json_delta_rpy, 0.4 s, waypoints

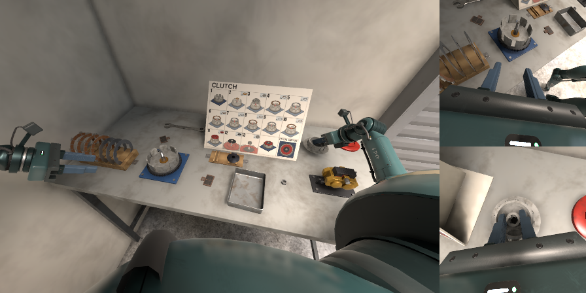R 465 -630 52, 62 0 -79, 0 -100 0, 26. L 540 248 153, 20 -74 -64, -97 -26 0, 45. Base. Head -19 44. Camera 107 -27 534, 68 -24 -69, -33 -94 0

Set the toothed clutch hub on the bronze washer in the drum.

{"right": {"position": {"x": -15.6, "y": 16.0, "z": 90.0}, "rotation": {"roll": -0.1, "pitch": -0.1, "yaw": 0.0}, "grip": 0.00}, "left": {"position": {"x": 0.0, "y": 0.5, "z": -0.2}, "rotation": {"roll": -0.2, "pitch": 0.2, "yaw": 0.4}}, "base": {"forward": 0.0, "left": -0.1, "turn_left": 0.0}, "head": {"pan": 0.1, "tilt": -0.1}}
